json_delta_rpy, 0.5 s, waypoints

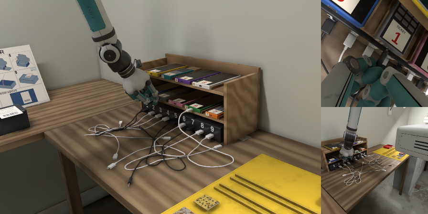R 662 188 81, 54 0 -84, -12 -99 -8, 7, tips 0 -9 147, -21 7 91, 6 8 146, 15 1 115, 10 -8 116. Base. Camera 165 -793 459, 45 83 -34, 86 -50 -7

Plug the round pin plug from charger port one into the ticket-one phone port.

{"arm": {"position": {"x": 0.0, "y": 0.0, "z": 0.1}, "grip": 0.02, "thumb": {"thumb_x": 0.0, "thumb_y": 12.0, "thumb_z": -10.1}, "index": {"index_x": 0.9, "index_y": -0.2, "index_z": 2.4}, "middle": {"middle_x": -7.3, "middle_y": -11.5, "middle_z": -5.9}, "ring": {"ring_x": -2.9, "ring_y": -15.0, "ring_z": -16.6}, "little": {"little_x": 6.1, "little_y": 13.9, "little_z": -16.6}}}
